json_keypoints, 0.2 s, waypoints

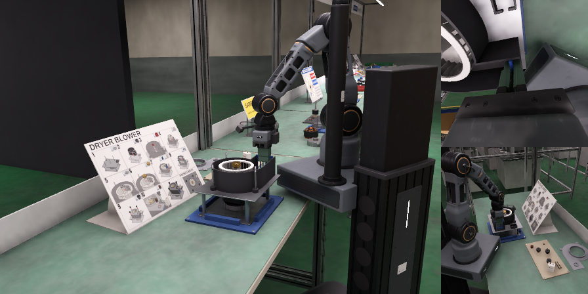R 147 277 156, 0 0 -100, 53 -85 0, 3. Base. Camera -864 1072 550, 82 -50 -26, -53 -85 -3
{"arm": {"points": [146.7, 276.7, 276.2, 140.7, 286.8, 156.2, 153.0, 267.3, 156.2]}, "base": [0.0, 0.0, 0.000]}

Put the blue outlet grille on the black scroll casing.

{"arm": {"points": [146.6, 276.7, 269.1, 141.5, 285.6, 149.2, 152.2, 268.7, 149.1]}}
